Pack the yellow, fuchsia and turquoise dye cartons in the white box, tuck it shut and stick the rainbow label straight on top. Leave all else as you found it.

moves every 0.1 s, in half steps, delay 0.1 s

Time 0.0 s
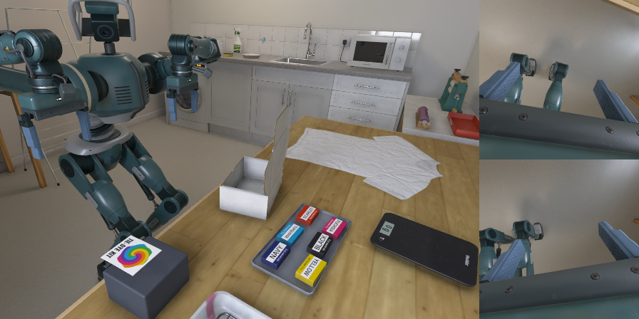C526 R402570402500600500458500409110e330528421 L458574482501600500458500409110e471530555

hold
R500496500 L500496500
R500482500e500482500 L500482500e500482500
R500466500e500464500 L500466500e500464500
R500454500e500454500 L500454500e500456500
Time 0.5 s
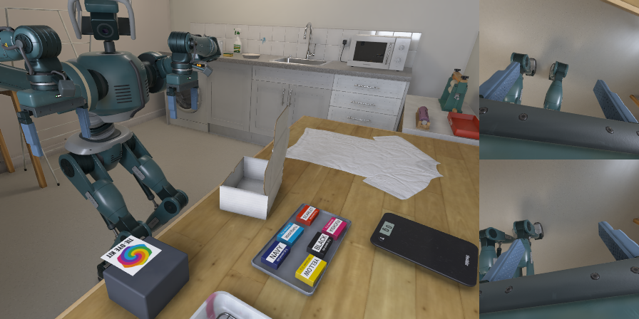C526 R402567402500600500458500409110e330527421 L458571482501600500458501409110e471528555

R500448500e501452502 L500448500e497454500
R500450500e501454502 L500450500e497456500
R500460500e500460500 L498460501e500460500
R500462500e499462498 L500462500e500462500
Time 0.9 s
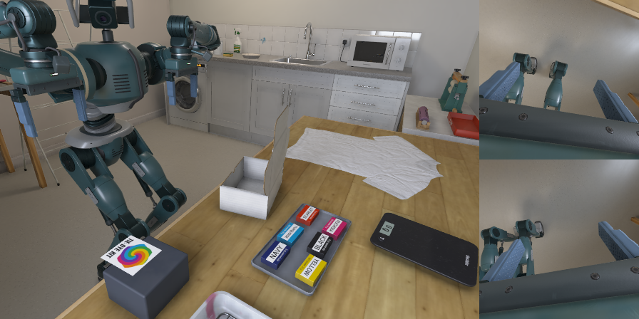C526 R402557402500600500458500409110e330516421 L458560482501600500458501409110e470518555

R500462500e500462500 L502462499e500460500
R500468500e499466498 L500468500e502464499
R500480500e498474497 L500482500e503474500
hold
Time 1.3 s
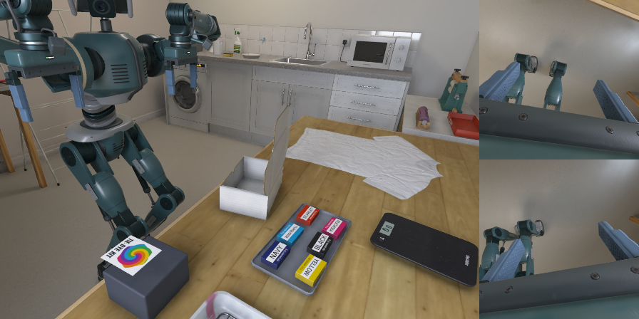C526 R402549402500600500458500409110e330508421 L458553482501600500458500409110e471510555

L500500500
hold
hold
hold
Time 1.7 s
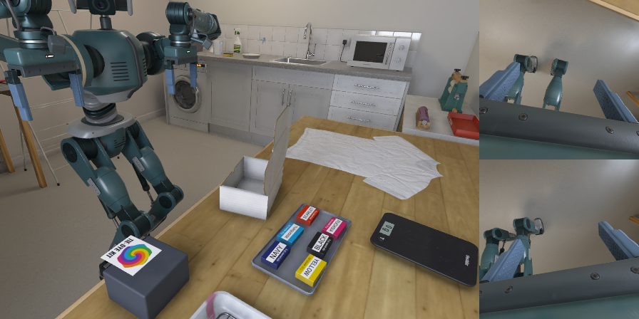C526 R402549402500600500458500409110e330507421 L458553482501600500458500409110e471509555

R500500500 B502498502
B508494507
B516488514
B525483521
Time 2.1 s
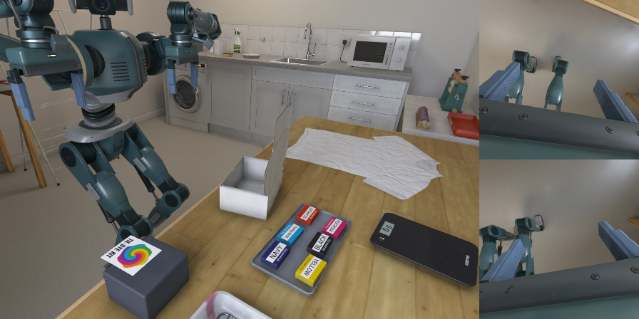C526 R405549401501600500459500409110e332507419 L459553481501600500460500409110e472509555

B532478528
B538474533
B543471537
B546468539
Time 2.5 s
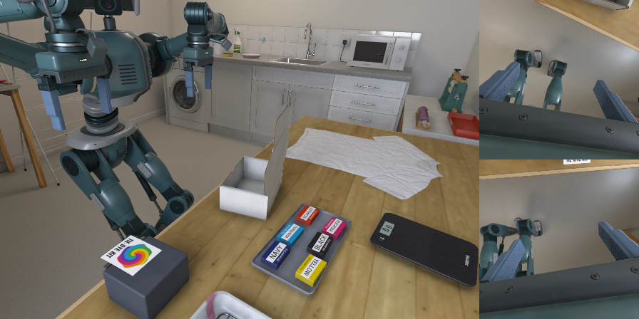C526 R427549389500600500467500405110e351507402 L474553474501600500468500405110e479509549

B548467541
B550466543
B549468542
B546469540
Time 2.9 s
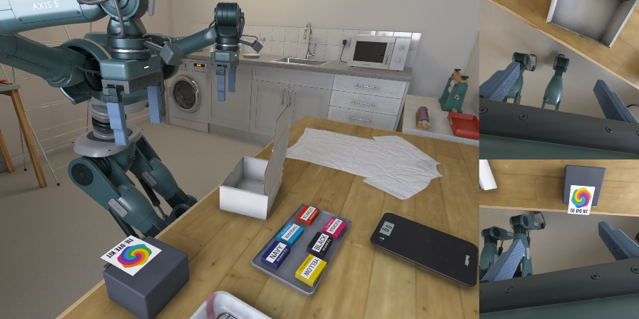C526 R460549375500600500480500402110e382507379 L496553466501600500480500402110e491509541

B542471536
B538474532
B531479527
B523484521
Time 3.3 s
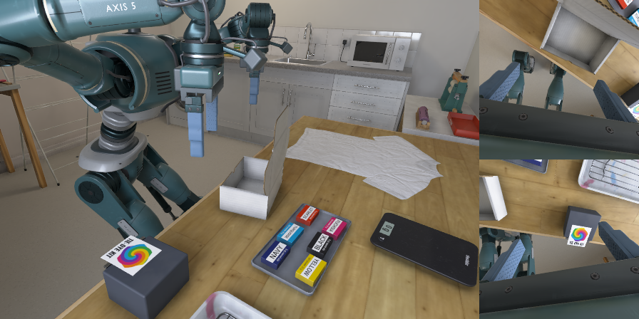C526 R492549366500600500491500400110e418507360 L517553460500600501492501400110e505509534

B516488515
B508494507
hold
hold
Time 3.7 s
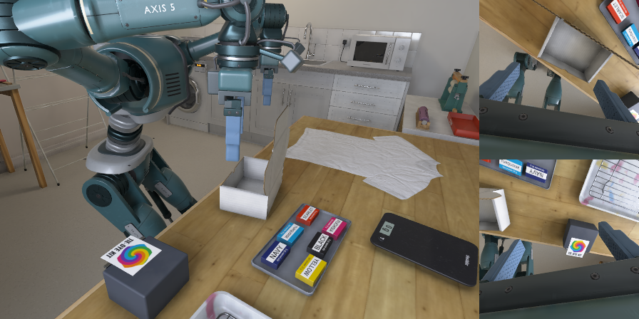C526 R500549365500600500494500400110e426507356 L522553460500600501495501400110e507509533

hold
hold
hold
hold
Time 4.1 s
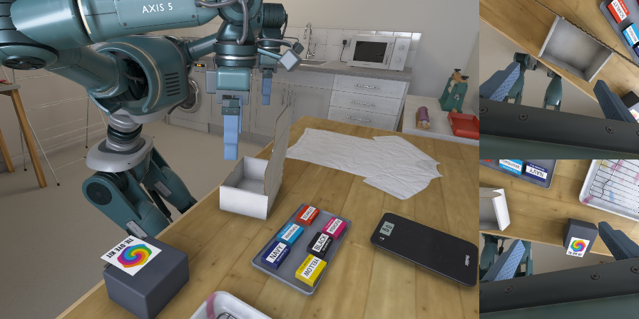C526 R499549365500600500494500400110e425507356 L522553460500600501494501400110e507509533

R500502500500500500460 L500500503
R499514498502496499460 L501502514500506500500
R496530498504490495460 L502504529499512498500
R495552496505484491460e478564479 L502508552498518497500
R499572498507478487500e473556485 L503512572496526498500
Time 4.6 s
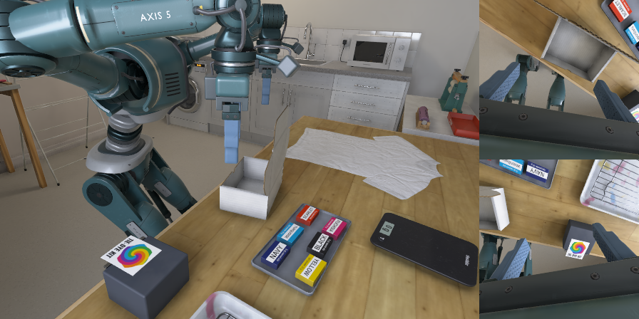C526 R499552365502600502497502400089e424511355 L522553463501600500490500401110e508509536

R510586500509472485500e475532494 L505514585496532498500
R522590498508470484500 L507514593498534497500
R536592500506468485500 L506512592498534497500
R547590502505468486500 L504512583498530497500
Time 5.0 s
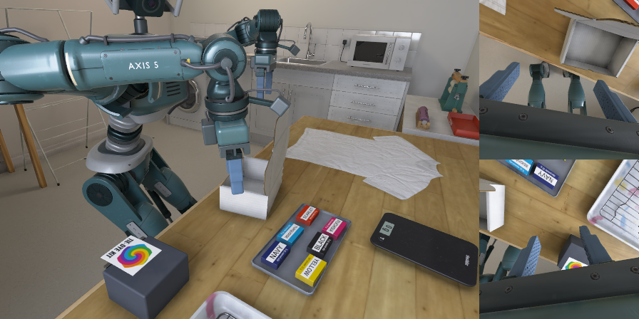C526 R501570364512599509517507402058e420520352 L523556481503600497468498405110e508513556

R558588503503466488500 L504510563499524498500
R566580504500466490500 L502506539499514498500e487504538
R572574505498466491500 L501504517500506500500
R576568504495466494500 L499502506
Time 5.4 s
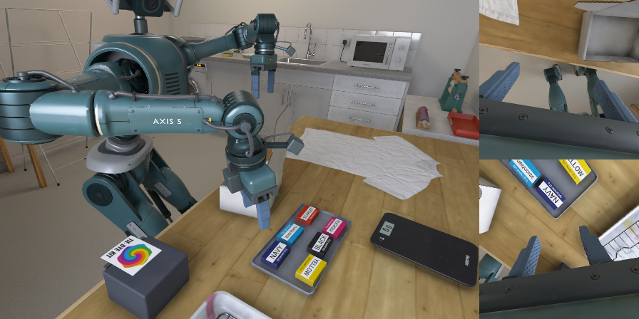C526 R513589365518597516543507410058e429536350 L524558495504600494451497413110e505517570

R583562506494466495500
R583556509493466498500 L500500500500500500500
R579548507493466501500
R573542506491468502500
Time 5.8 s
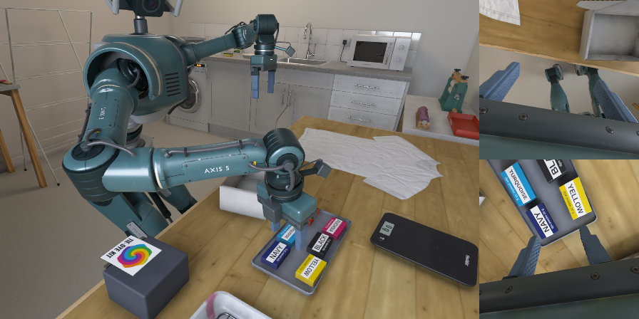C526 R531603366517597517565502424058e447560355 L523558496504600494451497413110e505517571

R556532504493478501500
R537520502496486501500
R517508499
hold
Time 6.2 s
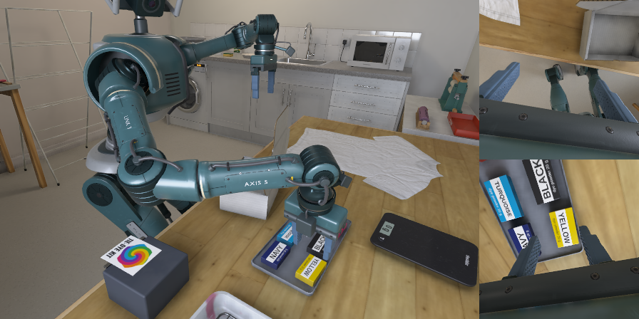C526 R543611368513598516578500437058e462566363 L524558496504600494450497413110e505517571

R502500499
R500500500500500500500
R500502500
R500516497
R501534492
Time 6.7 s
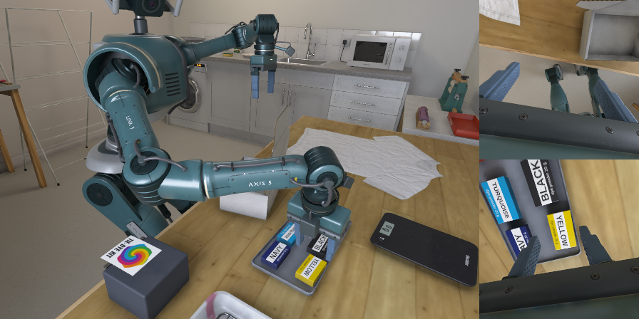C526 R544611368512598516578500438058e463566363 L523558496504600494450497413110e505517571

R501548492
R499556496e498510504
R500544497
R500524497
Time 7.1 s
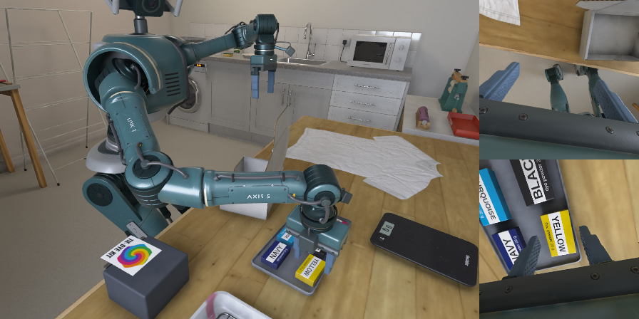C526 R544621367512598516578501438058e463568364 L523558496504600494450497413110e505517571

R500510500
hold
R500500500500500500497
R500500500500500500496
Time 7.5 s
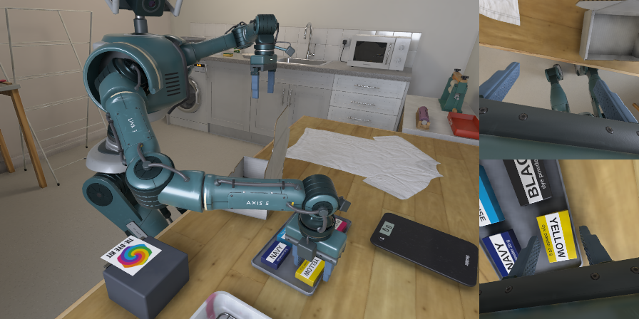C526 R544624366512598516578500438058e463569365 L523558496504600494450497413110e505517571

hold
R500500500500500500497
hold
R500500500500500500497
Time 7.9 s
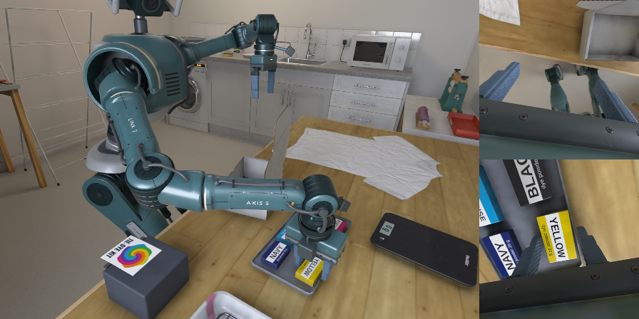C526 R544624366512598516578500438051e463569365 L523558496504600494450497413110e505517571

hold
R500500500500500500497
hold
R500500500500500500497
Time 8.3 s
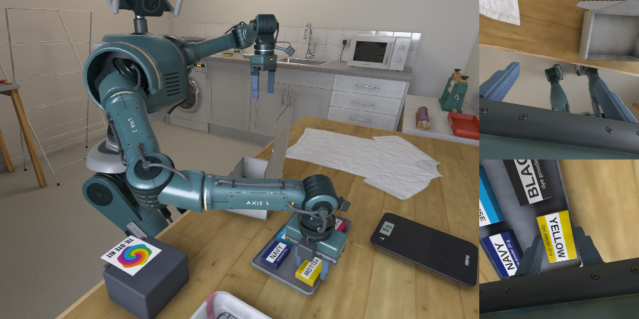C526 R544624366512598516578500438045e463569365 L523558496504600494451497413110e505517571

hold
R500500500500500500497
hold
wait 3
R498486501
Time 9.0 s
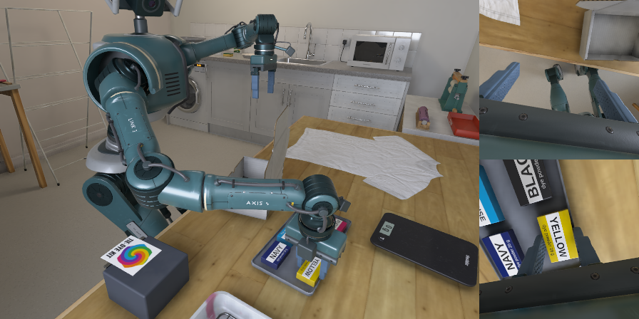C526 R544624366512598516578500438041e463569365 L523558496504600494450497413110e505517571

R495468504
R489444509498504501500
R481426515498508501500
R472414522498514501500
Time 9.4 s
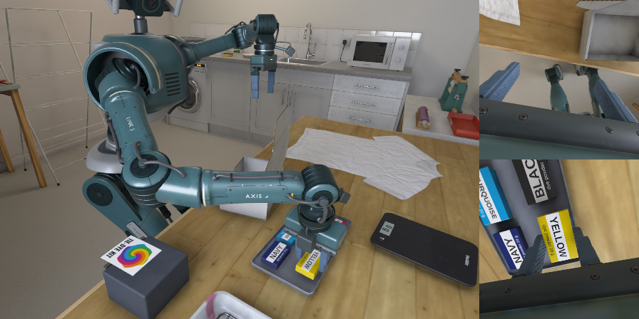C526 R543617367512598515577500437041e461567363 L523558496504600494450497413110e505517571

R462412529497520502500
R456412534496526505500
R454414536496530505500
R454416538495532504500
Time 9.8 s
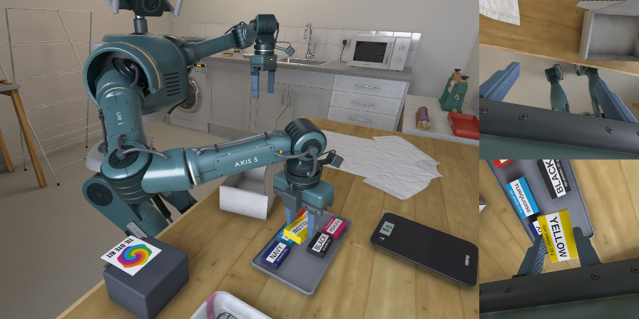C526 R535598373512599511568500426041e456561358 L523558496504600494451497413110e505517571

R453418544495532504500
R450424549495532504500e493462488
R449430555497532502500e495446486
R450440562497530502500e500450490
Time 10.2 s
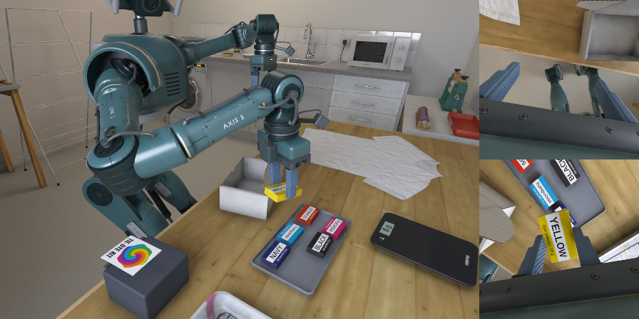C526 R525581383512599504548497412041e453554356 L524558496504600494451497413110e505517571

R448450571498530501500e508464497
R450464579500530500500e513468500
R455478586500530500500e524472504
R464496591499530498500e541476514
